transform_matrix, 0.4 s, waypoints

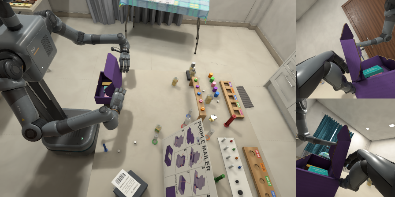R 530 -109 105, -3 73 -68, 25 66 70, 39, tips 17 19 123, 26 75 124, 6 74 124, -15 74 121. L 530 115 102, -3 -73 -68, -26 67 -70, 37, tips 17 -5 126, 24 -54 123, 6 -62 123, -14 -62 122. Base. Camera 684 -748 941, 3 60 -80, 100 3 6
right matrix: -0.967 0.252 -0.026 0.530 0.152 0.663 0.733 -0.109 0.202 0.705 -0.680 0.105; gripper: 0.039; thumb: 0.017 0.019 0.123; index: 0.026 0.075 0.124; middle: 0.006 0.074 0.124; ring: -0.015 0.074 0.121
left matrix: -0.965 -0.260 -0.030 0.530 -0.156 0.666 -0.730 0.115 0.210 -0.699 -0.683 0.102; gripper: 0.037; thumb: 0.017 -0.005 0.126; index: 0.024 -0.054 0.123; middle: 0.006 -0.062 0.123; ring: -0.014 -0.062 0.122
base: 0.000 0.000 0.000

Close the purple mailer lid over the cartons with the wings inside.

right matrix: -0.967 0.252 -0.026 0.529 0.154 0.666 0.730 -0.109 0.201 0.702 -0.683 0.105; gripper: 0.040; thumb: 0.017 0.018 0.123; index: 0.026 0.076 0.124; middle: 0.006 0.075 0.124; ring: -0.015 0.075 0.121
left matrix: -0.966 -0.258 -0.033 0.530 -0.155 0.673 -0.723 0.115 0.209 -0.693 -0.690 0.102; gripper: 0.029; thumb: 0.017 -0.003 0.126; index: 0.023 -0.047 0.122; middle: 0.006 -0.053 0.123; ring: -0.013 -0.049 0.121
base: 0.000 0.000 -0.001
